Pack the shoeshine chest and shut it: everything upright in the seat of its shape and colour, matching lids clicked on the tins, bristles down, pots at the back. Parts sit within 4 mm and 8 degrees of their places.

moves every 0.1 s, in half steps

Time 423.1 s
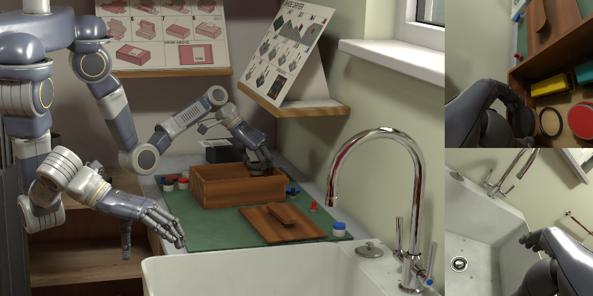C515 R468641579534594495593466486096t515488623i521606624m504606625r487607622l472604602e398644638 L527658767527592528428501569046t515484624i523423625m506423625r490457556l478458551e443640731

L496562499t500483498i500507499
L496546499
L498530499
L498520499
hold
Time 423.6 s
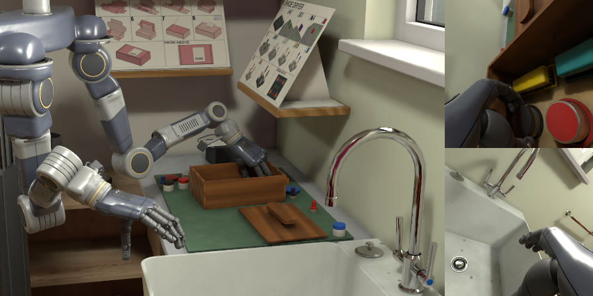C515 R468641579534594495593466486096t515488623i521606624m504606625r487607622l472604602e398644638 L527668767527592528428501569046t515484625i524423625m506423625r490457556l478458551e438642730

hold
L498498499
hold
Lt500487498i499505499m500507498
L498500499t500496500i500502500m500502500
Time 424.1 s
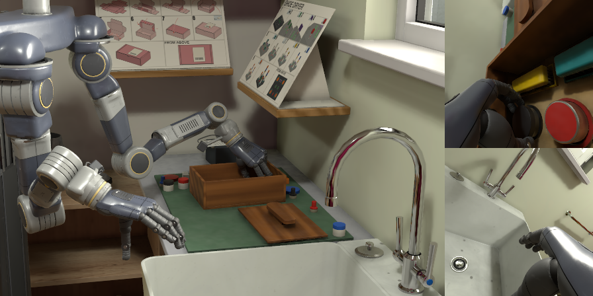C515 R468641579534594495593466486096t515488623i521606624m504606625r487607622l472604602e398644638 L527668767528592528428501569047t515484625i524423625m506423625r490457556l478458551e438642730

L498502499t500501500i500499500m500499500
L498500499t500502500i500498500m500498500
L498498499t500503500i500497500m500497500
L498496499t500504500i500496500m500496500
L498490499r500502503l500502503
L498470499t500501500r500502506
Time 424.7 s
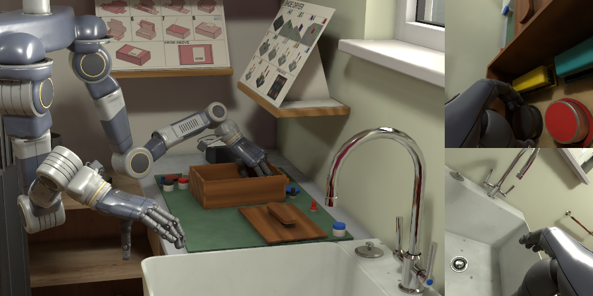C515 R468641579534594495593466486096t515488623i521606624m504606625r487607622l472604602e398644638 L527668767527592528428501569056t514489625i524418625m506418625r490458557l478458551e438642730

L498446499r500501504l501502506
L498424501r500500502l501500504
L489414503498500501500r500500502l500500502
L458436515494500507500l500500502
L426466531489498509500r500500502
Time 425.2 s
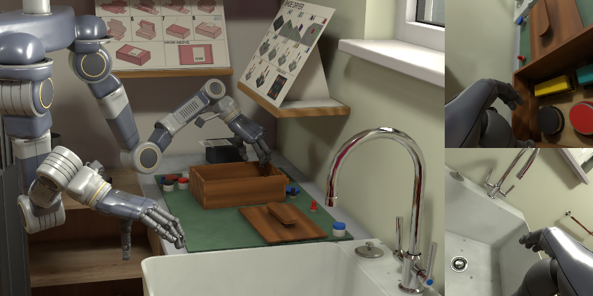C515 R468641579534594495593466486096t515488623i521606624m504606625r487607622l472604602e398644638 L523650768526593526428501569057t514489625i524418625m506418625r490459562l478460557e444639733

L410486538486498511500r500500502
L405496539488498511500r500500502l500500501
L407500540488500511500r500500502
L410502538488500511500l501500501
L420504533491498510500r500501501
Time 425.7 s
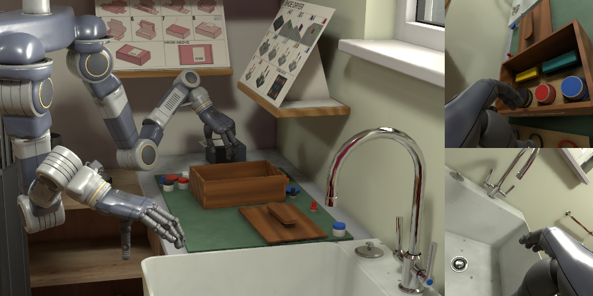C515 R468641579534594495593466486096t515488623i521606624m504606625r487607622l472604602e398644638 L498648779516597516427501568057t514489625i524418625m506418625r490459565l478460559e441640738

L431506528491498508500r500501501l501501501e471504527
L434508527492500506500e442508543
L426520531491500508500e421508548
L420530533491500510500e420506539
L418538532491498508500e428502527
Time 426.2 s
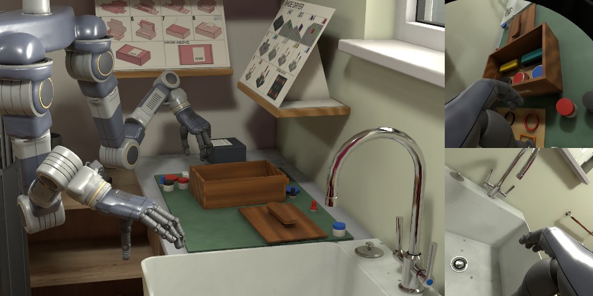C515 R468641579534594495593466486096t515488623i521606624m504606625r487607622l472604602e398644638 L478653787509599508426501568057t514489625i524418625m506418625r490460566l479461560e425641748

L420546531490498507500e439502518
L430550527490498507500e455500512
L441548524491500508500e471498506
L460540517494500507500
L476532510
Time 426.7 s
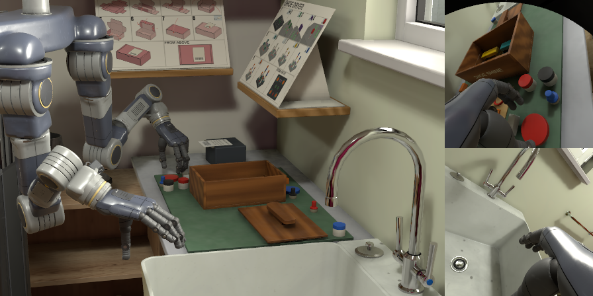C515 R468641579534594495593466486096t515488623i521606624m504606625r487607622l472604602e398644638 L461666794502600499426502567057t514489625i524418625m506418625r490460566l479461560e414641751

L489518503499500502500
hold
hold
L499506498500502500500t501502500i500498500m500498500
L498516499500506500500
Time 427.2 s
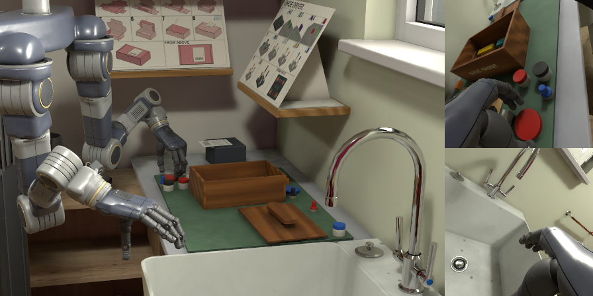C515 R468641579534594495593466486096t515488623i521606624m504606625r487607622l472604602e398644638 L460669795501600499426502567057t515490625i524417625m506417625r490460566l479461560e414641751

L498520499
L498514499t500501500
L499508498
hold
hold
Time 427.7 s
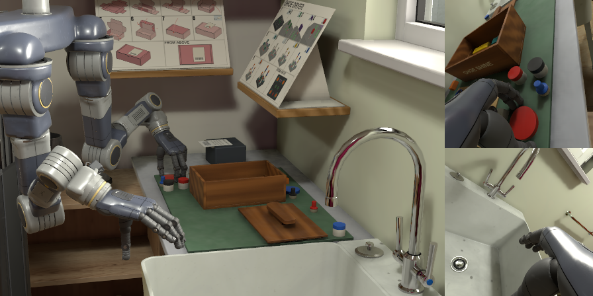C515 R468641579534594495593466486096t515488623i521606624m504606625r487607622l472604602e398644638 L460673795501600499427501569061t515491625i524416625m506416625r490460566l479461560e414641750

hold
L498500499500496500500t500496500i499504500m500504500
L498500499500494500500i499505500m500505500
Lt500495500i500505500
Li500505500m500505500
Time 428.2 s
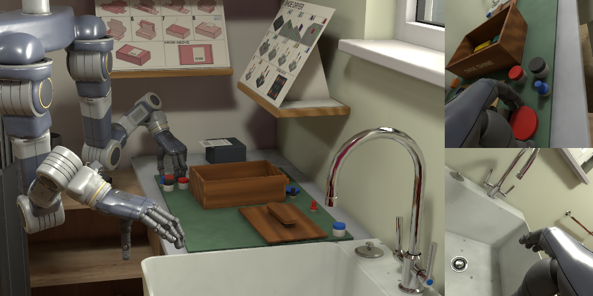C515 R468641579534594495593466486096t515488623i521606624m504606625r487607622l472604602e398644638 L460673795501600499426501567054t515490625i524421625m506419625r490460566l479461560e414642750

Lt500495500i500505500m500505500
Li500505500m500505500
Li500505500m500505500
Lt501500500i500501500m500505500
Li500499500m500506500
L499496498t500498500i500502500m500501500
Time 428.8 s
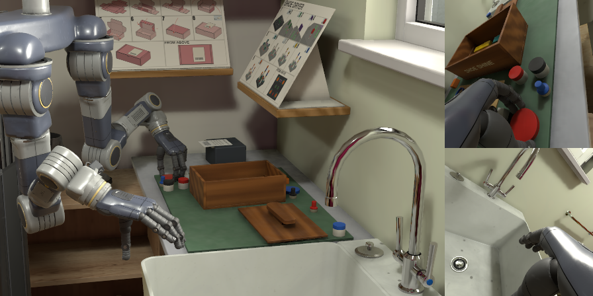C515 R468641579534594495593466486096t515488623i521606624m504606625r487607622l472604602e398644638 L460672795501600499426501567050t515490625i524425626m506425626r490460566l479461560e414642750

L503480497500498500500t500496500r500500499l500500499
L510458493500496500500m500500499r500499498l500499498
L528442481501494498500
L547436468501490498500
L558440459500488500500r500500499l500500499
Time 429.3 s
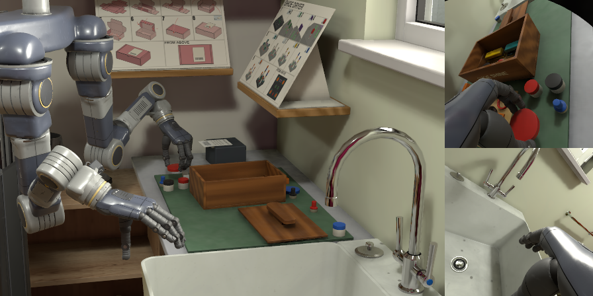C515 R468641579534594494593466486096t515488623i521606624m504606625r487607622l472604602e398644638 L466661791501600500422501563049t515489625i524426626m506425625r490459564l479460558e416641750

L565446454500490500500
L568454453498490499500
L570460452498488499500
L573466450501488498500
L575474451501488498500
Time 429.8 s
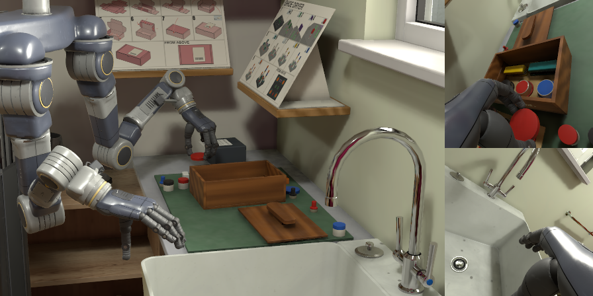C515 R468641579534594494593466486096t515488623i521606624m504606625r487607622l472604602e398644638 L486649778501600499416501555049t515489625i524426626m506425625r490459563l479460557e423641750

L575482449500488500500e520496504
L575490449500488500500
L568498453501488498500
L560506459501490498500
L544510471499490498500
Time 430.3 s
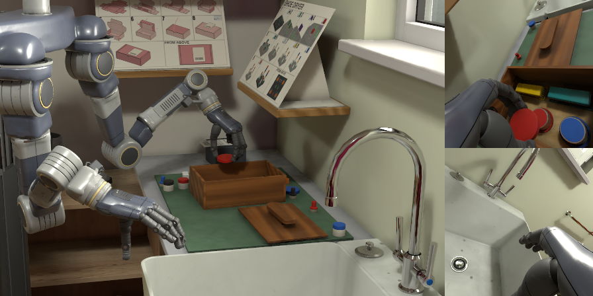C515 R468641579534594495593466486096t515488623i521606624m504606625r487607622l472604602e398644638 L506648764500600500411501545049t515489625i524426626m506425625r490459563l479460557e429640750

L526512481499492498500
L512508489
hold
hold
hold
hold
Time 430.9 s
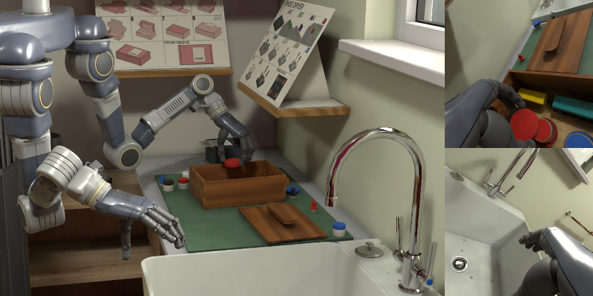C515 R468641579534594495593466486096t515488623i521606624m504606625r487607622l472604602e398644638 L510649762501600499409502542049t515489625i524426626m506425625r490459563l479460557e429640749

L501526498495500503500
L503552497492500506500
L501564496
L499562498498500499500
L498546499t499497499
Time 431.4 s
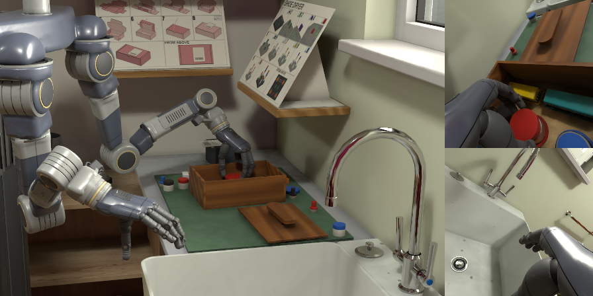C515 R468641579534594495593466486096t515488623i521606624m504606625r487607622l472604602e398644638 L511663761499600495409501542049t515489625i524426626m506425625r490459563l479460557e427642745

L498528499
L498514499
L498506499
L498502499500500500500
hold
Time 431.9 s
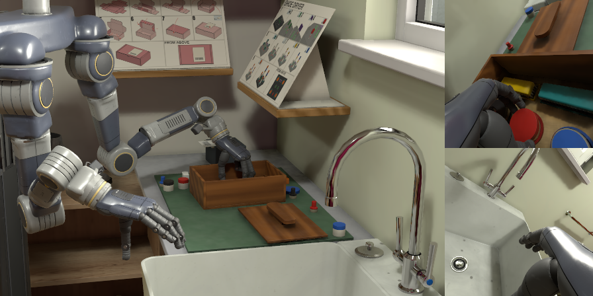C515 R468641579534594495593466486096t515488623i521606624m504606625r487607622l472604602e398644638 L511667761499600495409501542048t514489624i524426626m506425625r490459563l479460557e426643744

hold
L498496499t500498500m500501500
L498494499t500499500i500501500m500501500
Lt500501500i500499500m500499500
Lt500502500i500498500m500498500
Lt500504500i500496500m500496500
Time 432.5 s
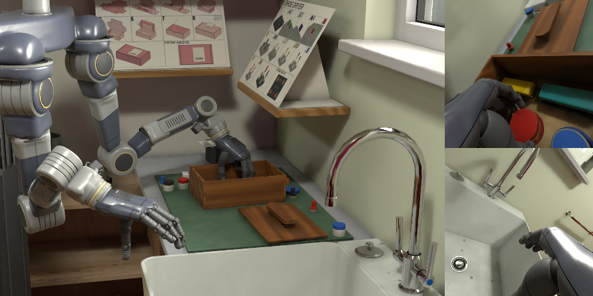C515 R468641579534594495593466486096t515488623i521606624m504606625r487607622l472604602e398644638 L511667761499600495409501542051t514490624i524425626m506423625r490459563l479460557e426643744

L498496499t500504500i500496500m500496500
L498490499t501500500i500493500m500495500r500500501l500500501
L498482499t501497501r500500502
L498486499l500500502
hold
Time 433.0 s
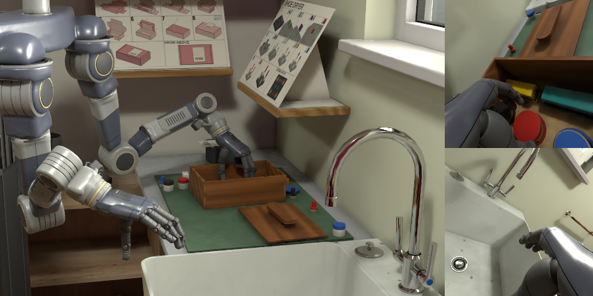C515 R468641579534594495593466486096t515488623i521606624m504606625r487607622l472604602e398644638 L511664761499600495409501542057t515490625i524417626m506418625r490460565l478460559e427642744

Lt500498500r500500501
hold
Lt500496500i500504500m500504500
L494498500506500500500t500489500i500511500m500512500
L491498502511500497500t500489500i500511500m500512500
Lt500489500i500512500m500511500
Lt500496500
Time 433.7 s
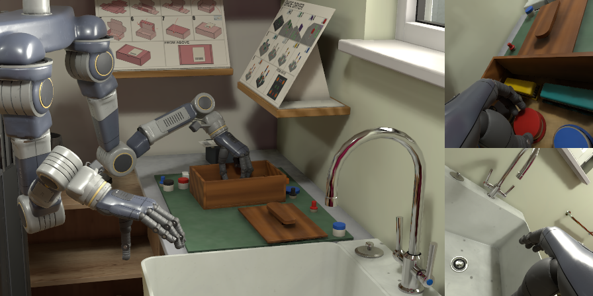C515 R468641579534594495593466486096t515488623i521606624m504606625r487607622l472604602e398644638 L510664762500600500409500542033t515478625i524429626m506430626r490460566l478460559e425643743

L498500499t500496500
Lt500498499i499502499m500502499
L498500499t500497500i500500499m500500499
Lm500499500
Lt500499500
L498500499m500500501
hold
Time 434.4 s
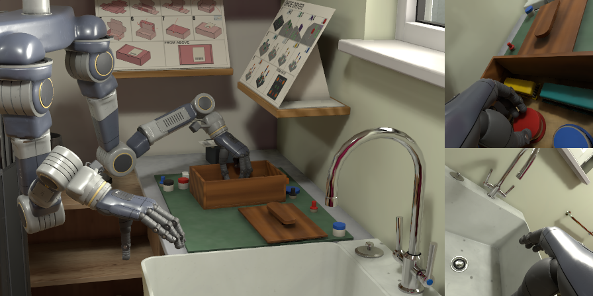C515 R468641579534594495593466486096t515488623i521606624m504606625r487607622l472604602e398644638 L510665762500600500409500542025t515473624i524433625m506433625r490460566l478460559e425643743

L498502499
L498510499
L498516499
L498524499
L498532499
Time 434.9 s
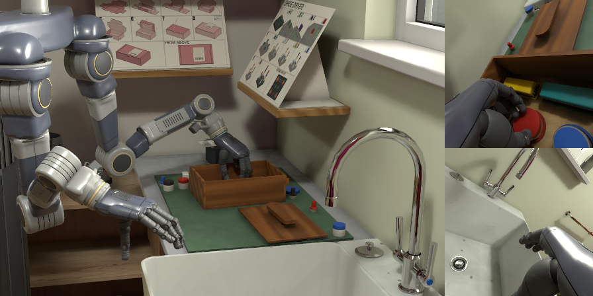C515 R467641578534594495593466486096t515488623i521606624m504606625r487607622l472604602e398644638 L510665762501600500409501542025t515474624i524434625m506434625r490460566l478460559e425643743

Li500500501m500499500
hold
L498518499t500498500i500499501m501500500
L496506499i500499500m500501500r500500499l501500499
L498498499r500500498
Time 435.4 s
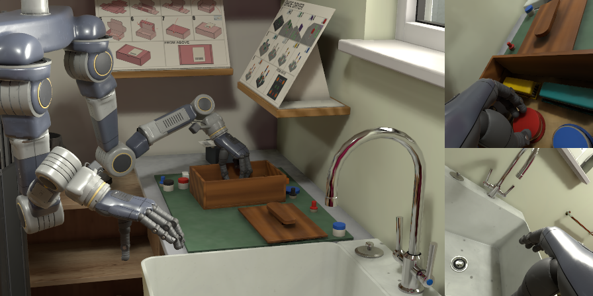C515 R467641579534594495593466486096t515488623i521606624m504606625r487607622l472604602e398644638 L510665762500600500409500542024t515473624i524433625m507434625r490460566l479460559e425643743

L498492499t500498500l500500498
Lr500500498
L496494499t500501500m500499500r500500502l500500501
hold
hold
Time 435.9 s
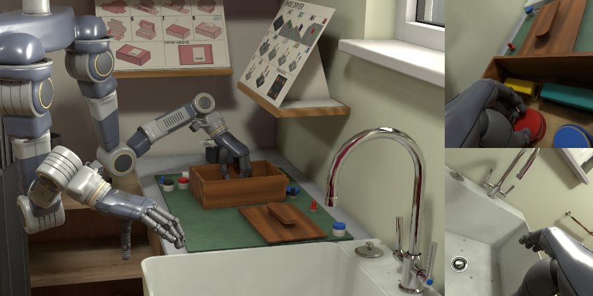C515 R468641579534594495593466486096t515488623i521606624m504606625r487607622l472604602e398644638 L510664762500600500409500542024t515473624i524433625m506434625r490460566l479460559e426643743

hold
L510490503502500494500t500502500i500498500m500497500
L523480507501500488500t500511500i500490500m500489500
L536470511501500484500t500518500i500483500m500482500
L546464513502500480500i500485500
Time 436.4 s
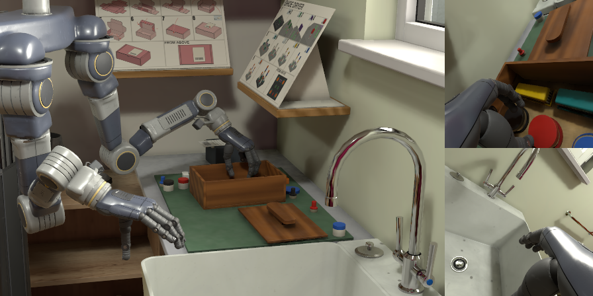C515 R468641579534594495593466486096t515488623i521606624m504606625r487607622l472604602e398644638 L517659764510600500410509542051t515486624i524420625m506420625r490460566l479460559e427642745

L560456517504498472500m500492500
L570452523505498468500
L577454522506498466500
L579456523506498466500
L570468518504500472500
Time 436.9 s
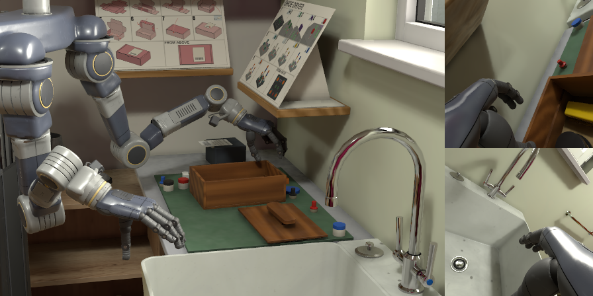C515 R468641579534594495593466486096t515488623i521606624m504606625r487607622l472604602e398644638 L538647770538593504415533542061t515491624i524415625m506415625r490460566l479460559e434639749

L556484514504500480500
L545500511502500486500
L538512507503500490500
L539528503502502499500
L539542501501504504500
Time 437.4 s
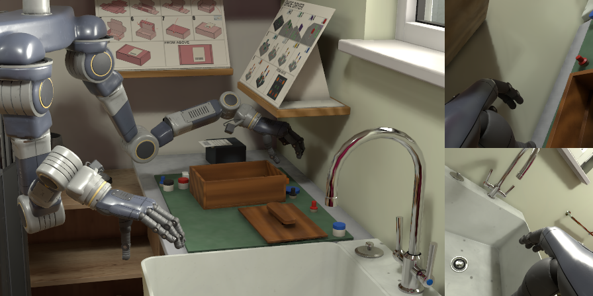C515 R468641579534594495593466486096t515488623i521606624m504606625r487607622l472604602e398644638 L552651772544589505418538543061t515491624i524415625m506415625r490460566l479460559e441635752

L534552497501504511500
L526556495502504515500
L515550490503504520500
L504542487502504521500
L496534484502504521500
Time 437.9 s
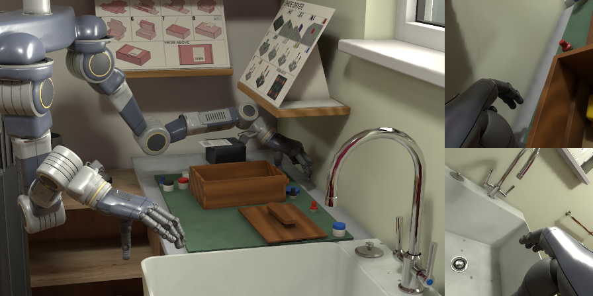C515 R468641579534594495593466486096t515488623i521606624m504606625r487607622l472604602e398644638 L556665770529596505415523547061t515491624i524415625m506415625r490460566l479460559e449630754

L492526485503504520500
L493514490500502513500
L497502497501500504500
L496498499
hold
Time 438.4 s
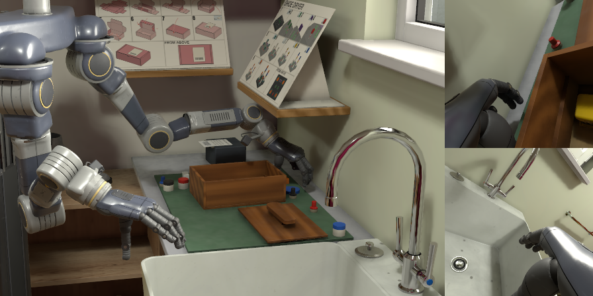C515 R468641579534594495593466486096t515488623i521606624m504606625r487607622l472604602e398644638 L555668768521598506414516548061t515491624i524415625m506415625r490460566l479460559e452628755

L496500499499500502500
L497504497498502508500
L495508496496504515500
L495512496492502519500
L495512496492502521500
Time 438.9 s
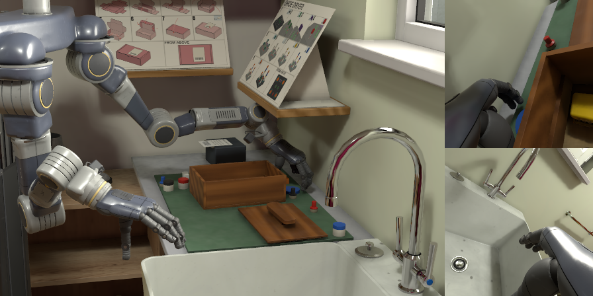C515 R468641579534594495593466486096t515488623i521606624m504606625r487607622l472604602e398644638 L554671768509600501413507550061t515491624i524415625m506415625r490460566l479460559e455624756

L494510498495502517500
L494508498497502512500
L495504496498502506500
hold
hold
L498500499500496500500t502495500i500505500m500504500
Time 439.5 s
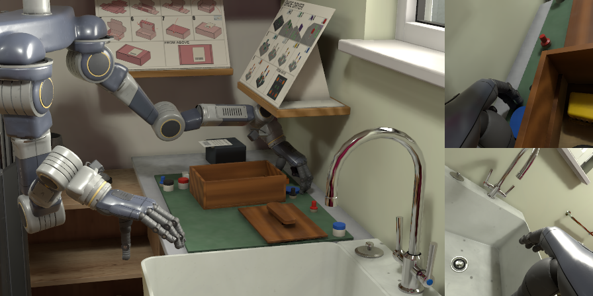C515 R468641579534594495593466486096t515488623i521606624m504606625r487607622l472604602e398644639 L553673768501600499414501551061t514491624i524415625m506415625r490460566l479460559e460619757

L498500499500494500500t501494500m500505500
Li500505500m500505500
Lt501494500i500505500m500505500
Li500505500m500505500
Li500505500m500505500
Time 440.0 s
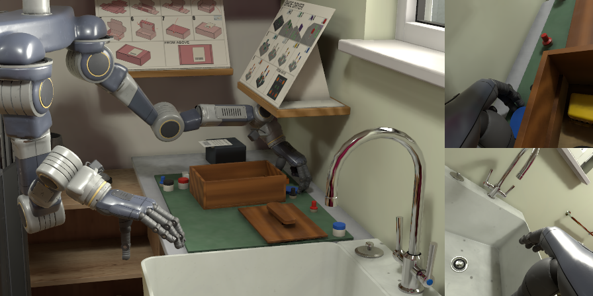C515 R468641579534594495593466486096t515488623i521606624m504606625r487607622l472604602e398644638 L553673768501600499413501549050t514488624i524423625m506423625r490460566l479460559e460620757

Lt501495500i500505500m500505500
Lt501499500i499500500m500505500
Lt501497500m500501500r500500499
L498498499499498498500r500500498l500500499
L501488504495498488500i500501500m500499500
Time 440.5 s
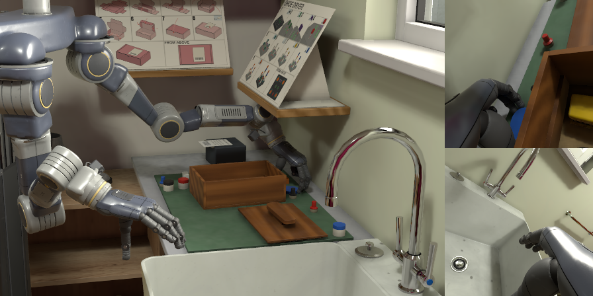C515 R468641579534594495593466486096t515488623i521606624m504606625r487607622l472604602e398644638 L553672768502600499412503548049t514488624i523424625m506424626r490460565l479460559e459620757

L505476512490498476500t501496500r500500498l500500499
L506466516488498469500
L504462516487498467500t500497500m500502499l500500499
L496458513491496468500e469524499
L490454512494496471500
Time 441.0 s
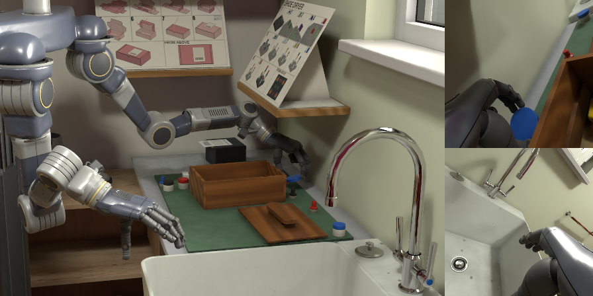C515 R468641579534594495593466486096t515488623i521606624m504606625r487607622l472604602e398644638 L555663772530595489416532544049t515488624i523424625m506424625r490460563l478460557e452626757

L481448507497496476500
L474444503497496480500
L469444499498498485500
L464450496501498490500
L459460492
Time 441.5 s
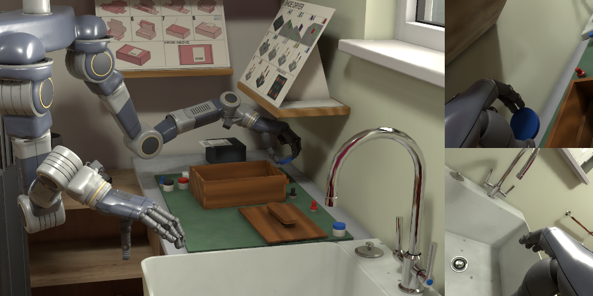C515 R468641579534594495593466486096t515488623i521606624m504606625r487607622l472604602e398644639 L548648772544589489421545541049t515488624i523424625m506424625r490460563l478460557e443633754

L451470488501500502500
L440480485504502507500
L431488480504504514500
L418496474505504518500
L406502471506506523500
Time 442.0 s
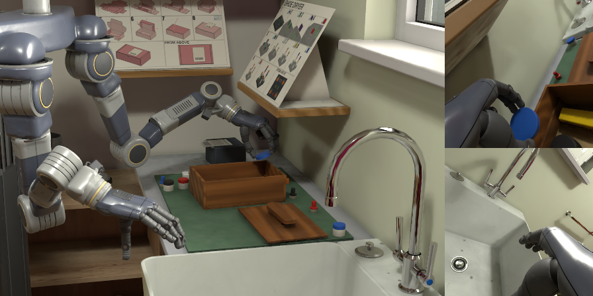C515 R468641579534594495593466486096t515488623i521606624m504606625r487607622l472604602e398644638 L529645767534594492417534545049t515488624i523424625m506424625r490460563l478460557e434638750

L403508470507506527500
L405510468507506527500
L407510469505506526500
L410510472505506526500
L420510475506506523500
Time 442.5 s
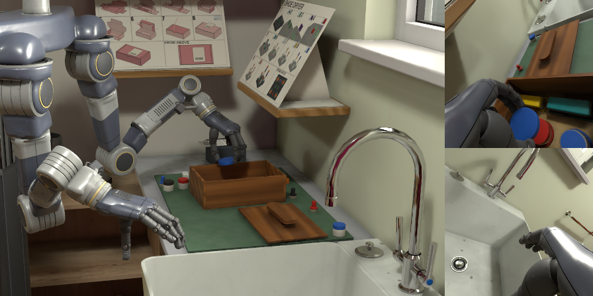C515 R468641579534594495593466486096t515488623i521606624m504606625r487607622l472604602e398644638 L503648760511599497414511551049t515488624i523424625m506424625r490460563l478460557e425643743

L434508477503504520500
L449506483502504515500
L464506489503504511500
L481504494
hold
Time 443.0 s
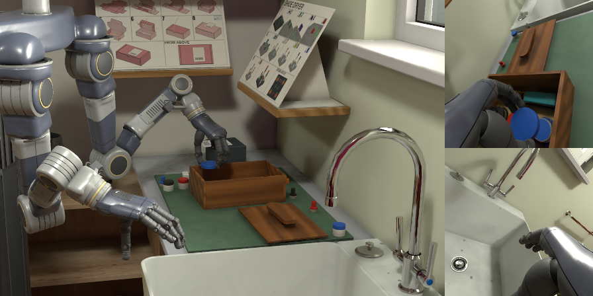C515 R468641579534594495593466486096t515488623i521606624m504606625r487607622l472604602e398644638 L492650757501600499415502553049t515488624i523424625m506424625r490460563l478460557e422644739

L498498499
hold
L498502499
L499526498
L501550496
L501560496
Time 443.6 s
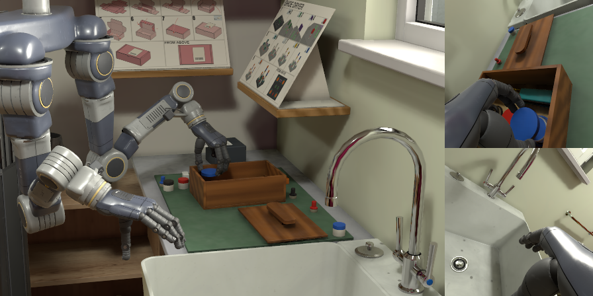C515 R468641579534594495593466486096t515488623i521606624m504606625r487607622l472604602e398644638 L493657756501600499415501553049t515488624i523424625m506424625r490460563l478460557e420645736

L499562498
L498548499
L498528499
L498514499
L498506499
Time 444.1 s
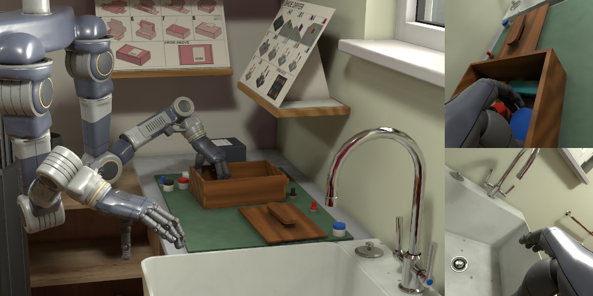C515 R468641579534594495593466486096t515488623i521606624m504606625r487607622l472604602e398644638 L493667756501600499415501553049t515488624i523424625m506424625r490460563l478460557e417646731

L498502499
hold
hold
L498496501t499498500m500501500
Lt500499500i500501500m500501500
L498496501t500501500i500499500m500499500
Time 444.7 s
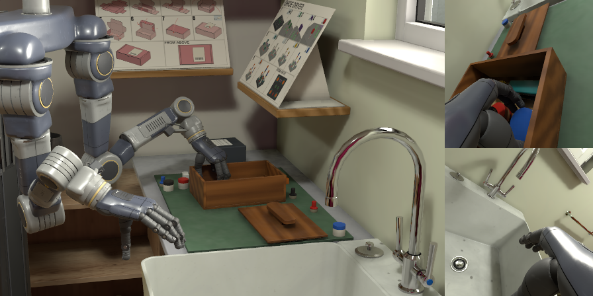C515 R468641579534594495593466486096t515488623i521606624m504606625r487607622l472604602e398644638 L493667756501600499415501553049t514488624i523424625m506424625r490460563l478460557e417646731

Lt500502500i500497500m500498500
L496498501t500504500i500496500m500496500
L496498501t500503500i500496500m500496500
L498490501t501500500i500496500m500496500r500500501l500500501
L498482499t501498500r500500502
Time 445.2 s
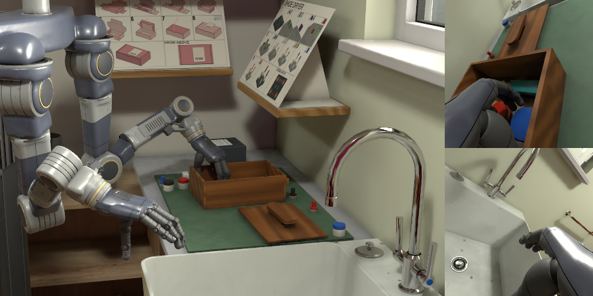C515 R468641579534594495593466486096t515488623i521606624m504606625r487607622l472604602e398644638 L492666757501600499415501553057t514491624i524419625m506419625r490460564l478460557e417646731

L498486499l500500502
L498494499m500499500
Lt500499500r500500501
hold
Lt500496500i500504500m500504500
Lt500488500i500512500m500512500l501501500
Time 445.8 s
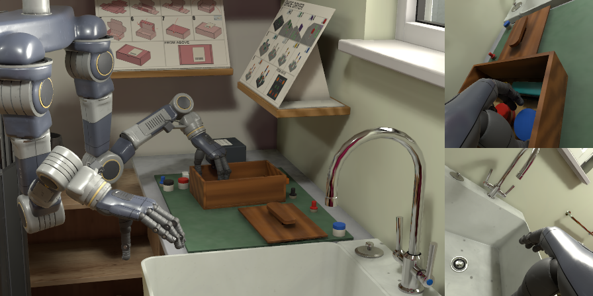C515 R468641579534594495593466486096t515488623i521606624m504606625r487607622l472604602e398644638 L492664757501600499415501553052t515487624i524420625m506420625r490460566l478460559e417646732

L498500499501500502500t500488500i500512500m500512500
Lt500489500i500511500m500511500
Lt500497500m500505500
Lt500497500m500503500
Lt500499500
Lt500498500i500501500m500501500r500500499l500499499
Lr499500500l500499500
L498500499t500498500i500499500
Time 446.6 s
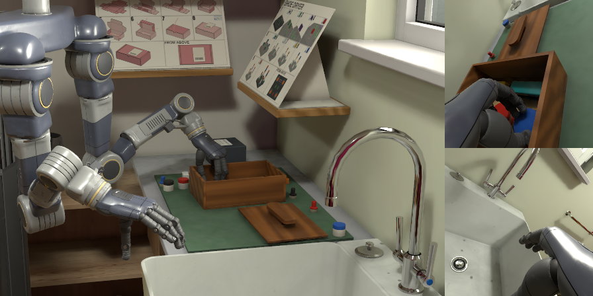C515 R468641579534594495593466486096t515488623i521606624m504606625r487607622l472604602e398644638 L492664757500600500415500553026t515474625i524434626m506433625r490460566l479460559e417646732

Li500499500r500500501l500500501
L498502499
L498504499
L498510499
L498516499
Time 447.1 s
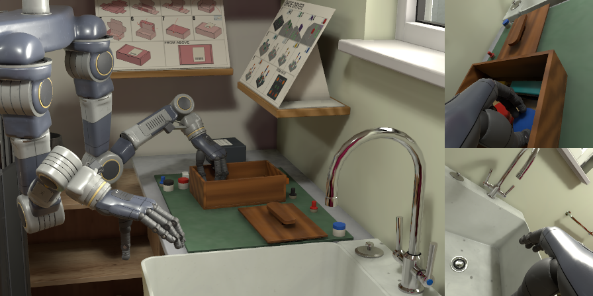C515 R467641579534594495593466486096t515488623i521606624m504606625r487607622l472604602e398644638 L492665757501600500415500553025t515473624i524433625m506434625r490460566l479461560e417646732

L498524499
L498532499
hold
L498528501
L498518501
